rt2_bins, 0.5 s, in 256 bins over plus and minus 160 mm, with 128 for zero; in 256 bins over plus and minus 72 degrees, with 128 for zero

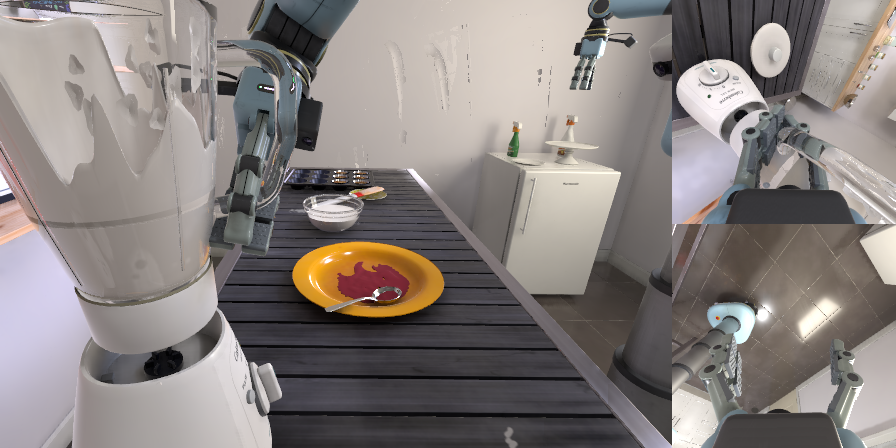R 370 -584 375, 0 0 -100, 0 -100 0, 104. L 299 721 263, -42 57 -70, -62 39 69, 0. Camera 68 848 374, 65 -66 -36, -71 -71 1

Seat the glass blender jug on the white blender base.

0 128 128 128 128 128 128 0 129 128 122 129 131 128 255
